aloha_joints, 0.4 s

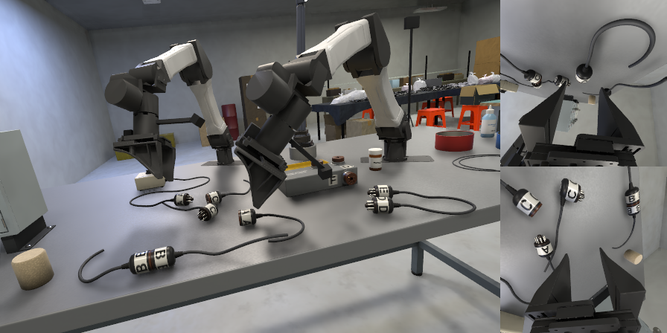R joints 4 23 87 46 85 78, 519 -209 100, 40 12 -91, 87 27 42, 54. L joints 26 40 71 35 65 -33, 526 12 57, 27 -61 -75, 92 40 1, 58. Camera 977 197 250, -89 -38 -26, -36 92 -12
[0.461, 0.704, 1.232, 0.606, 1.133, -0.570, 0.78, 0.071, 0.401, 1.512, 0.806, 1.479, 1.358, 0.72]

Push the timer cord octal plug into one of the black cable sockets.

[0.461, 0.704, 1.232, 0.606, 1.133, -0.570, 0.78, 0.074, 0.376, 1.560, 0.986, 1.544, 1.418, 0.72]
